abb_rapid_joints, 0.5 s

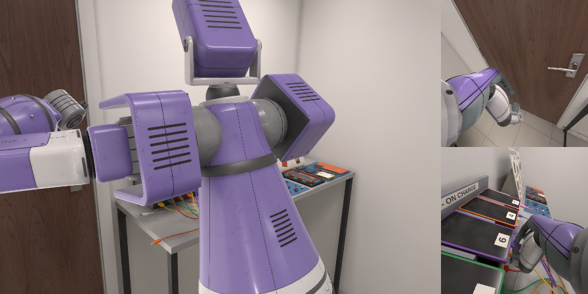R joints 49 -1 -9 82 -37 -107 96, 555 -247 951, 28 -2 -96, -12 -99 -1, 0, tips 15 37 105, 19 57 107, 7 45 63, -10 44 56. L joints 93 76 -68 140 54 -93 111, 419 261 1133, 24 -25 -94, -71 -71 0, 12, tips 18 -28 106, 18 -66 108, 6 -44 74, -10 -40 66. Torso joints 504. Base. Camera -469 435 1428, 74 -62 -27, -64 -77 1
T_ROB_R: MoveAbsJ [49.4,-1.3,-8.7,82.5,-37.2,-107.3,96.3], vmax, fine, tool0;
T_ROB_R: g_MoveTo 0.0;
T_ROB_R: Set_thumb [15.3,36.6,105.2];
T_ROB_R: Set_index [18.6,56.7,107.2];
T_ROB_R: Set_middle [6.7,44.9,63.1];
T_ROB_R: Set_ring [-10.0,43.6,55.9];
T_ROB_L: MoveAbsJ [92.6,75.6,-67.7,139.6,54.3,-92.6,111.3], vmax, fine, tool0;
T_ROB_L: g_MoveTo 12.1;
T_ROB_L: Set_thumb [17.7,-27.7,106.0];
T_ROB_L: Set_index [17.5,-65.9,108.1];
T_ROB_L: Set_middle [6.4,-43.6,73.9];
T_ROB_L: Set_ring [-10.1,-39.9,65.7];
Set_torso [503.6];
Set_base [0.0,0.0,0.0];

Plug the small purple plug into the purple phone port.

T_ROB_R: MoveAbsJ [47.4,-0.1,-9.1,86.4,-35.3,-106.1,92.3], vmax, fine, tool0;
T_ROB_R: g_MoveTo 0.2;
T_ROB_R: Set_thumb [14.8,36.4,105.4];
T_ROB_R: Set_index [18.5,56.7,106.4];
T_ROB_R: Set_middle [6.7,44.8,63.2];
T_ROB_R: Set_ring [-10.0,43.7,55.9];
T_ROB_L: MoveAbsJ [92.6,75.6,-67.8,139.5,54.3,-92.6,111.2], vmax, fine, tool0;
T_ROB_L: g_MoveTo 12.5;
T_ROB_L: Set_thumb [17.8,-27.3,106.7];
T_ROB_L: Set_index [17.5,-66.1,107.4];
T_ROB_L: Set_middle [6.4,-43.8,74.1];
T_ROB_L: Set_ring [-10.1,-39.9,65.8];
Set_base [0.1,0.0,0.0];
